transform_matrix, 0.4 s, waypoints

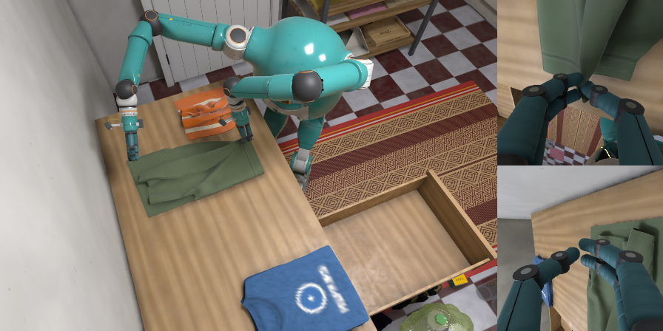R 628 -396 992, 68 33 -65, -45 -51 -74, 0, tips 0 -9 142, 12 6 145, -12 8 145. L 351 -85 912, 19 24 -95, -61 -73 -30, 0, tips 0 9 145, 12 -4 146, -12 -5 145. Base. Camera 1084 284 2103, -45 -22 -86, -40 92 -2
right matrix: 0.576 -0.447 0.684 0.628 -0.793 -0.509 0.335 -0.396 0.199 -0.735 -0.648 0.992; gripper: 0.000; thumb: 0.000 -0.009 0.142; index: 0.012 0.006 0.145; middle: -0.012 0.008 0.145
left matrix: 0.767 -0.613 0.188 0.351 -0.641 -0.729 0.240 -0.085 -0.010 -0.305 -0.952 0.912; gripper: 0.000; thumb: 0.000 0.009 0.145; index: 0.012 -0.004 0.146; middle: -0.012 -0.005 0.145
base: 0.000 0.000 0.000

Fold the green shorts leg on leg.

right matrix: 0.598 -0.583 0.550 0.634 -0.764 -0.622 0.172 -0.380 0.242 -0.523 -0.817 0.970; gripper: 0.041; thumb: 0.000 -0.029 0.145; index: 0.012 0.029 0.147; middle: -0.012 0.029 0.147
left matrix: 0.759 -0.621 0.193 0.351 -0.650 -0.721 0.240 -0.085 -0.010 -0.308 -0.951 0.912; thumb: 0.000 -0.015 0.130; index: 0.012 0.014 0.136; middle: -0.012 0.012 0.136
